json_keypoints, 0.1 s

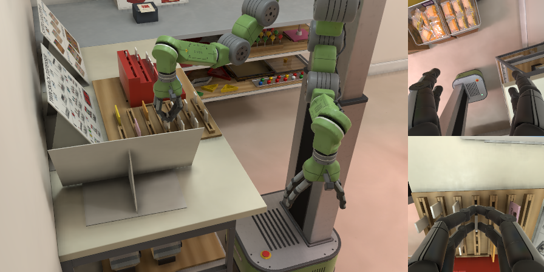R 522 -22 963, 1 0 -100, 100 0 1, 0, tips 18 -5 146, 18 6 145, -18 8 147, -18 -8 147. L 244 507 971, 0 0 -100, 95 -32 0, 126, tips 18 74 147, 18 -74 147, -18 -74 147, -18 74 147. Base. Camera 840 1282 1872, -26 -76 -60, -95 32 2
{"right": {"points": [521.3, -21.8, 1083.5, 512.4, -21.7, 963.4, 532.4, -21.8, 963.6], "thumb": [18.5, -4.8, 145.7], "index": [18.4, 5.8, 145.4], "middle": [-18.4, 7.7, 147.1], "ring": [-18.4, -8.2, 147.1]}, "left": {"points": [244.0, 507.0, 1090.6, 313.4, 483.7, 970.8, 175.0, 530.6, 970.5], "thumb": [18.4, 74.0, 146.6], "index": [18.4, -74.1, 146.5], "middle": [-18.4, -74.1, 146.5], "ring": [-18.4, 74.1, 146.5]}, "base": [0.0, 0.0, 0.000]}

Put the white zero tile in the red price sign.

{"right": {"points": [523.1, -37.5, 1109.3, 513.6, -37.7, 989.2, 533.6, -37.7, 989.3], "thumb": [18.4, 4.2, 140.7], "index": [18.4, -7.7, 138.4], "middle": [-18.4, -10.3, 138.2], "ring": [-18.4, 10.3, 138.1]}, "left": {"points": [243.8, 506.7, 1090.8, 313.4, 483.5, 970.9, 175.0, 530.4, 970.6]}, "base": [0.1, 0.1, 0.000]}
